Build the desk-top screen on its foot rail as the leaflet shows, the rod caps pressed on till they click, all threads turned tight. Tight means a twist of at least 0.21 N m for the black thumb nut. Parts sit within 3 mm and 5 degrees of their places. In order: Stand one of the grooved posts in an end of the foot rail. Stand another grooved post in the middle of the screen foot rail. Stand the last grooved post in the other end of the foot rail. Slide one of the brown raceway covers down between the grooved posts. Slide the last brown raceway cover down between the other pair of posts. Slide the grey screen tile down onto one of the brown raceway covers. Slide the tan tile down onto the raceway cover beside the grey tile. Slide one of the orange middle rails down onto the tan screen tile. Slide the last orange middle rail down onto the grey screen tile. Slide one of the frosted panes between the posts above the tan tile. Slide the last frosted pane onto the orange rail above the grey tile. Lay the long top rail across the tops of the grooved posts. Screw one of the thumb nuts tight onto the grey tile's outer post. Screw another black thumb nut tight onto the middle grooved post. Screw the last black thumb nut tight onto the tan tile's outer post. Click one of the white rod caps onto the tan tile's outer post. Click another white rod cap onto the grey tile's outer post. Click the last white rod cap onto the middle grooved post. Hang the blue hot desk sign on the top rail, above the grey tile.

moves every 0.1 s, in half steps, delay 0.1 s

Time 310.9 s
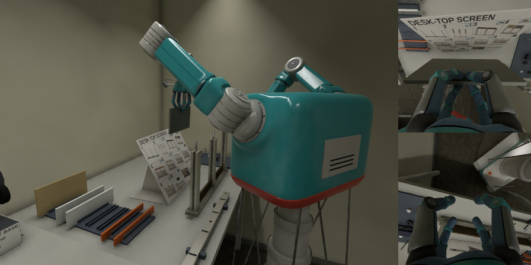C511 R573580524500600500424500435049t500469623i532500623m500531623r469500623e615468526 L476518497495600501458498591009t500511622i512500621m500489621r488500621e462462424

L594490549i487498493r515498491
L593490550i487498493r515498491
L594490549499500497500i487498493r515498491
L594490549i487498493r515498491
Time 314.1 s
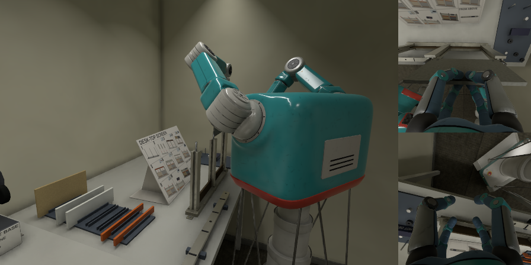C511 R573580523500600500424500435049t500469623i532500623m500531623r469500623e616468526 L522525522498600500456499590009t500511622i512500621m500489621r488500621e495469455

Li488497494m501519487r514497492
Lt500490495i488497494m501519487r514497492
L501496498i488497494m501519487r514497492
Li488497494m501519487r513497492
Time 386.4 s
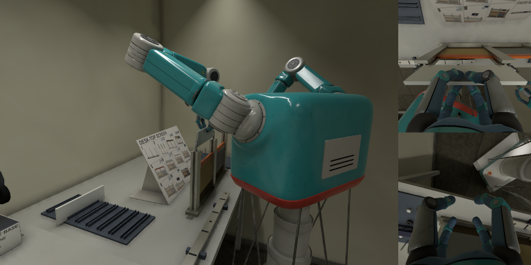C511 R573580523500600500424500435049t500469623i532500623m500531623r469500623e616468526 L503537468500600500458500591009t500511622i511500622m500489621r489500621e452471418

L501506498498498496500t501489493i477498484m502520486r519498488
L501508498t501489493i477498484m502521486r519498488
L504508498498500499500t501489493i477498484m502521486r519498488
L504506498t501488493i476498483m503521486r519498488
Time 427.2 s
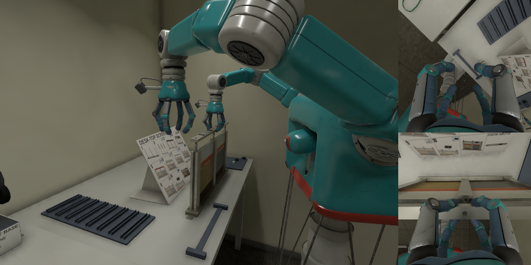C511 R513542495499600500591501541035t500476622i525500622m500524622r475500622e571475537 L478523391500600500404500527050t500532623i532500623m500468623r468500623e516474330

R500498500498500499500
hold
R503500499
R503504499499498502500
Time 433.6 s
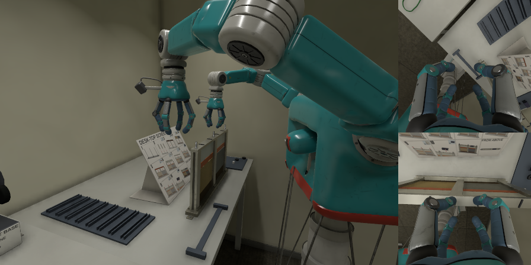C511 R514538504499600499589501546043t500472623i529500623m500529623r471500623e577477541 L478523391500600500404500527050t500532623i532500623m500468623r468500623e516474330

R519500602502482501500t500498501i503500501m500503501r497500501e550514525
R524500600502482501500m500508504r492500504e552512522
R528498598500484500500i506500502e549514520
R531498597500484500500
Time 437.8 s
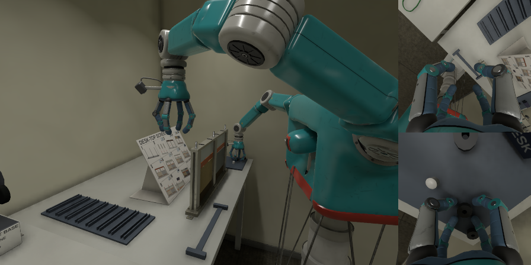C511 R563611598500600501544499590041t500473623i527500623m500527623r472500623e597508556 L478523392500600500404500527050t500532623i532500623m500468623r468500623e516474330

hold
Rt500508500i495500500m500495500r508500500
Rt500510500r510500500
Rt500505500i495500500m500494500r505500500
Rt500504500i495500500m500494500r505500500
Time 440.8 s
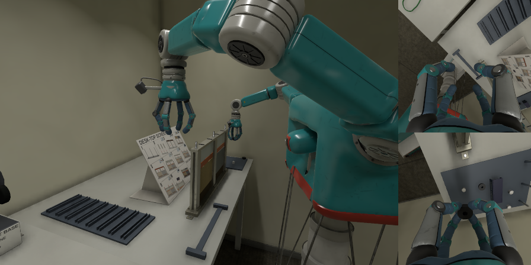C511 R552570579500600500477500597020t500484622i518500622m500518622r484500622e615492554 L478523391500600500404500527050t500532623i532500623m500468623r468500623e516474330

R481442465500464500500
R481444465500466500500
R481444465500466500500
R481442465500464500500
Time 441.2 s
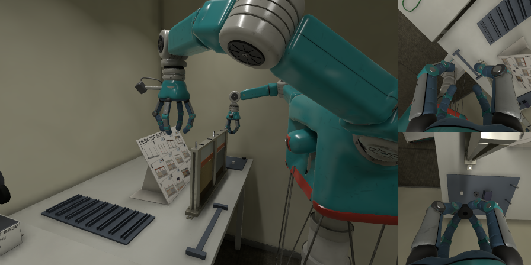C511 R547558572500600500452500588020t500484622i518500622m500518622r484500622e616491553 L478523391500600500404500527050t500532623i532500623m500468623r468500623e516474330

R481442465500464500500
R481444465500466500500
R483452467498466499500i481500490m500480489r521500488
R481458465498466499500
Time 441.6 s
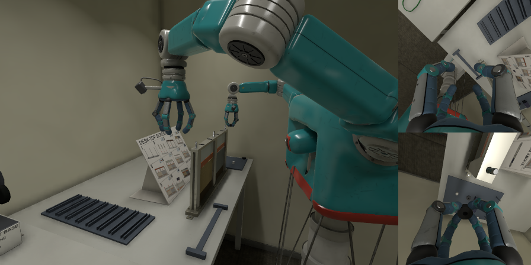C511 R542545563500600500428500569020t500484622i518500622m500518622r484500622e613489553 L478523391500600500404500527050t500532623i532500623m500468623r468500623e516474330

R481464465500464500500
R481470465500464500500
R481476465500466500500
R483480467500468500500e481488496
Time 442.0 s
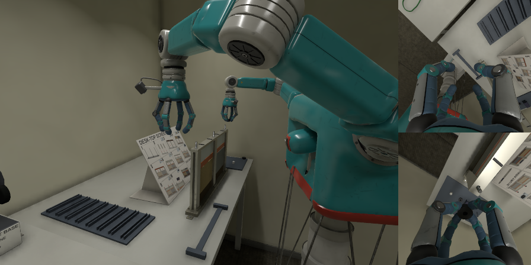C511 R537538556500600500412500547020t500484622i518500622m500518622r484500622e609488553 L478523391500600500404500527050t500532623i532500623m500468623r468500623e516474330

R486484473500472500500
R489486479500478500500
R493490484500484500500
R494492490500490500500
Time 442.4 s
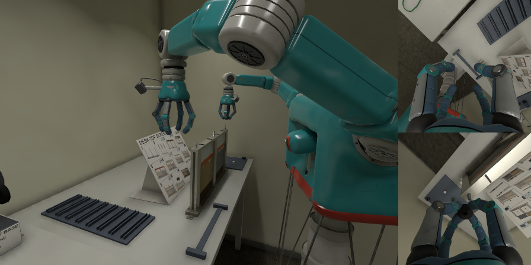C511 R534535551500600500405500530020t500484622i518500622m500518622r484500622e607486552 L478523391500600500404500527050t500532623i532500623m500468623r468500623e516474330

R498494492500492500500
R499494495500494500500
hold
R501496498
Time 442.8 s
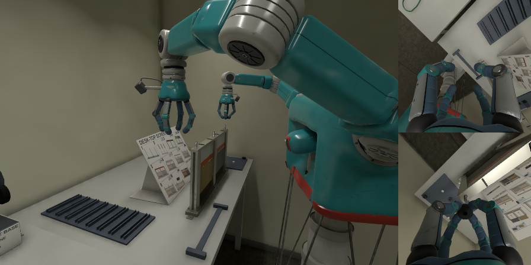C511 R533534549500600500403500524020t500484622i518500622m500518622r484500622e605486552 L478523391500600500404500527050t500532623i532500623m500468623r468500623e516474330

hold
hold
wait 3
R503508499
R502518501
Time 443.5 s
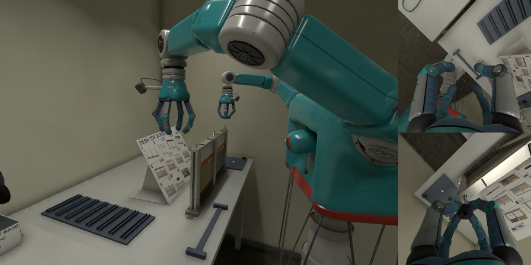C511 R533534549500600500403500523020t500484622i518500622m500518622r484500622e605486552 L478523391500600500404500527050t500532623i532500623m500468623r468500623e516474330

R502522501
R500522500
R500518500
R503512499
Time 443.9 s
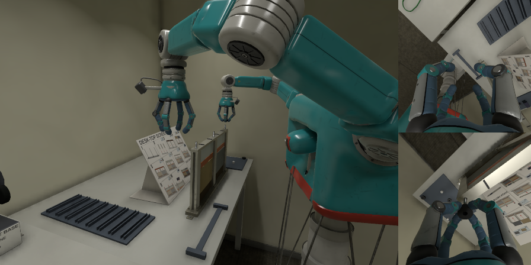C511 R533539549500600500403501523020t500484622i518500622m500518622r484500622e605487552 L478523392500600500404500527050t500532623i532500623m500468623r468500623e516474330

R503508499
R503504499
R501500498
hold
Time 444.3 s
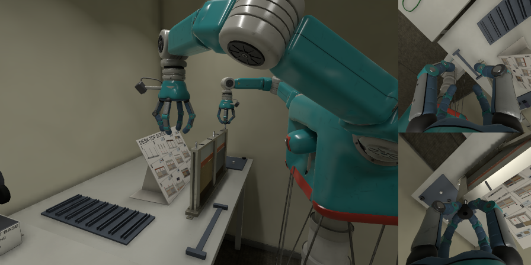C511 R533542549500600500403500523020t500484622i518500622m500518622r484500622e605487552 L478523392500600500404500527050t500532623i532500623m500468623r468500623e516474330

hold
R502498501
hold
R502500501
R500504500
R501506498
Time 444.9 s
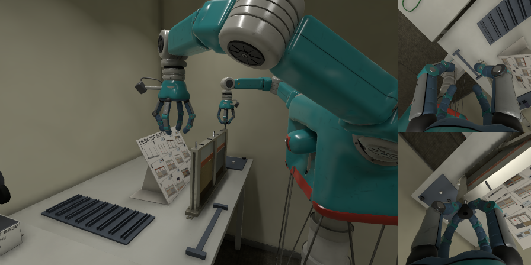C511 R533542549500600500403500523020t500484622i518500622m500518622r484500622e605487552 L478523391500600500404500527050t500532623i532500623m500468623r468500623e516474330

R503508499
R502510501
R500508500
R501508498
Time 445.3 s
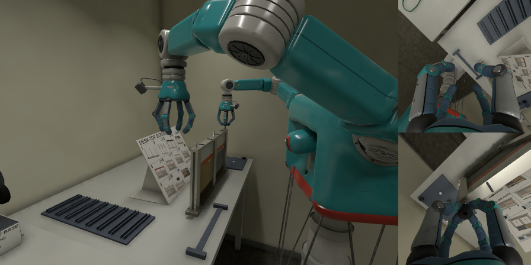C511 R533544549501600500403501523020t500484622i518500622m500518622r484500622e605487553 L478523392500600500404500527050t500532623i532500623m500468623r468500623e516474330

R502510501
R502510501
R500508500
R500508500
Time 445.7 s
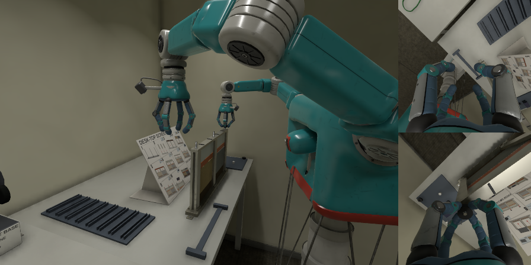C511 R533547549501600500403501523020t500484622i518500622m500518622r484500622e605488553 L478523391500600500404500527050t500532623i532500623m500468623r468500623e516474330

R502508501
R502510501
R500498500
hold
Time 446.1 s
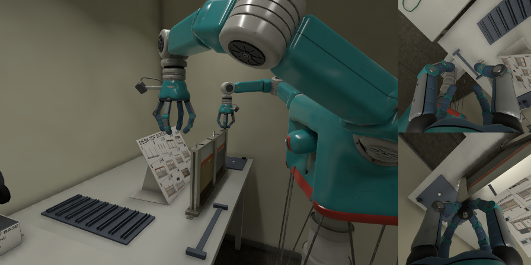C511 R533548549500600500403500523020t500484622i518500622m500517622r484500622e605488553 L478522391500600500404500527050t500532623i532500623m500468623r468500623e516474330

hold
hold
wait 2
R500500500500502500500
R500498500500530500500t500516491m501480489
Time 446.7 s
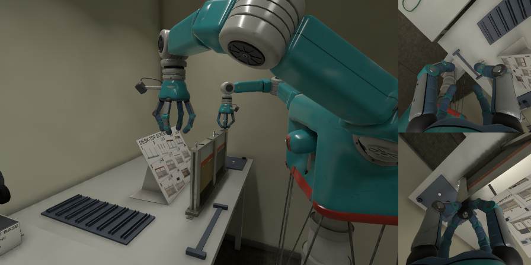C511 R533548549500600500403501523020t500484622i518500622m500517622r484500622e605488553 L478523391500600500404500527050t500532623i532500623m500468623r468500623e516474330

R500498500500568500500
R500498500500588500500
R502498501500592500500
R501498503499592502500
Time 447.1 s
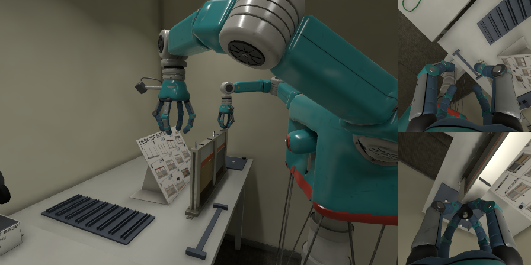C511 R533548548501600500421501561020t500484622i518500622m500517622r484500622e605488553 L478523391500600500404500527050t500532623i532500623m500468623r468500623e516474330

R501498503499592502500
R501498503500594500500
R501500503500594500500
R501500503500592500500
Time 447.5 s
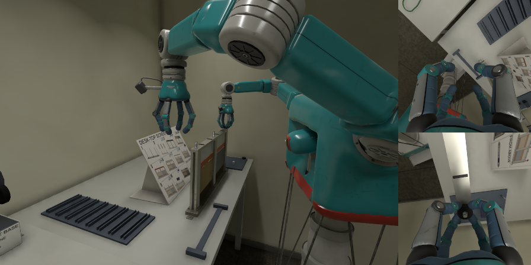C511 R533548548500600499488501599020t500484622i518500622m500517622r484500622e605489553 L478523391500600500404500527050t500532623i532500623m500468623r468500623e516474330

R501498503500592500500
R501498503500592500500
R501498503502592501500
R502500504502594501500
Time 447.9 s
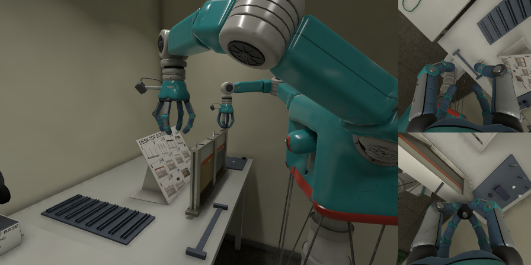C511 R533548548500600499547501588020t500484622i518500622m500517622r484500622e605489553 L478523391500600500404500527050t500532623i532500623m500468623r468500623e516474330

R502500504500594500500
R502498504500592500500
R502498504500592500500
R502500504500592500500
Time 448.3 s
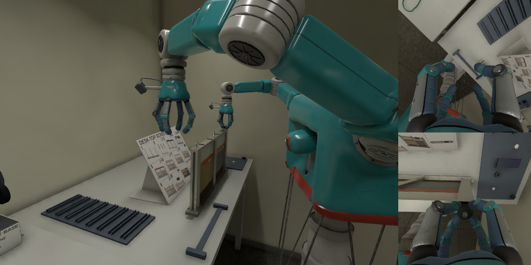C511 R533548548500600500593500537020t500484622i517500622m500517622r484500622e605489553 L478523391500600500404500527050t500532623i532500623m500468623r468500623e516474330

R503500502500592500500
R503498502500594500500
R503500502500594500500
R503500502500592500500
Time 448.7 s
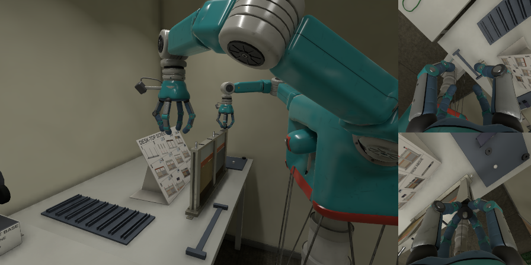C511 R533548548500600500595500468020t500484622i517500622m500517622r484500622e605489553 L478523391500600500404500527050t500532623i532500623m500468623r468500623e516474330

R503498502500592500500
R503498502500592500500
R503500502500592500500
R503498502499592502500
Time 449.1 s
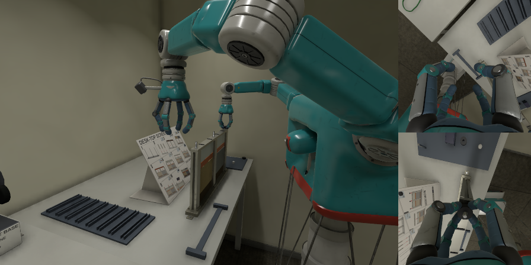C511 R533548549500600501552501414020t500484622i517500622m500518622r484500622e605489553 L478523391500600500404500527050t500532623i532500623m500468623r468500623e516474330

R504498500499592502500
R503498499498592499500
R503498499498592499500
R503500499500594500500
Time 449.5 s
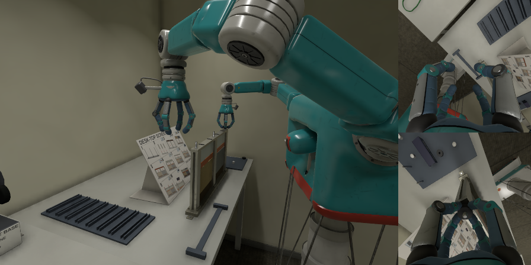C511 R533548549500600500485500401020t500484622i518500622m500518622r484500622e605490553 L478523392500600500404500527050t500532623i532500623m500468623r468500623e516474330

R503498499500594500500
R503498499500592500500
R502498501499590502500
R502498501499568502500
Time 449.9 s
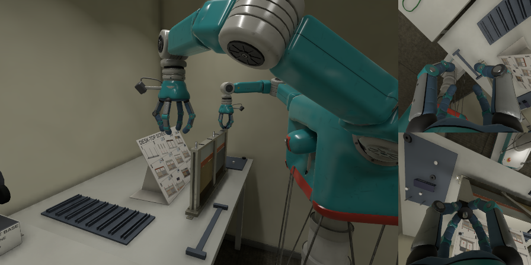C511 R533548549501600501424501435020t500484622i518500622m500518622r484500622e605490553 L478523391500600500404500527050t500532623i532500623m500468623r468500623e516474330

R502498501500532500500
hold
hold
R500498500500496500500t500512494i486500494m501485493r515500492
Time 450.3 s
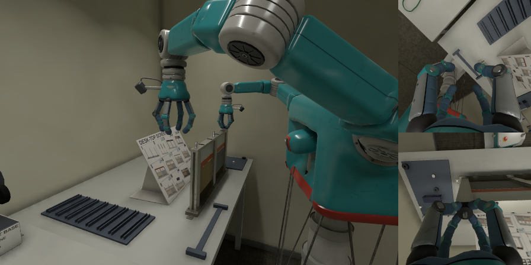C511 R533548549501600500408501461020t500484622i518500622m500518622r484500622e605490553 L478523391500600500404500527050t500532623i532500623m500468623r468500623e516474330

R500500500500490500500t500503498i496500498m500496498r505500498
R502500501500482500500t500499500i501500500m500501500r499500500
R502500501500470500500t500498500i502500500m500502500r498500500
R501500498500438500500t500497500i503500500m500503500r497500500
